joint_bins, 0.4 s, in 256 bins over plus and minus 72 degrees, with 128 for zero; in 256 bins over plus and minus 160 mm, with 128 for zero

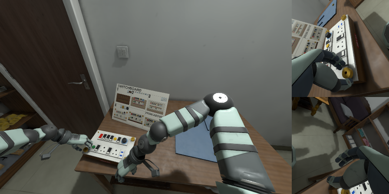R joints 113 29 67 132 31 -4 -82, 300 17 880, -1 0 -100, -12 99 0, 35, tips 13 16 105, 20 63 106, 5 63 105, -8 34 55. L joints 128 31 4 91 -18 -45 -96, 495 242 853, 0 0 -100, -5 100 0, 31, tips 13 -18 104, 20 -62 105, 6 -61 105, -9 -34 55. Torso joints 665. Base. Camera 139 -21 1414, 78 -21 -59, -26 -97 0

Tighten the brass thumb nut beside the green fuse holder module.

128 128 128 128 128 127 128 109 128 128 128 128 128 128 128 128 128 128 128 128 144 136 131 168 157 205 191 94 128 127 128 128 129 128 128 129 128 128 128 128 127 128 128 128
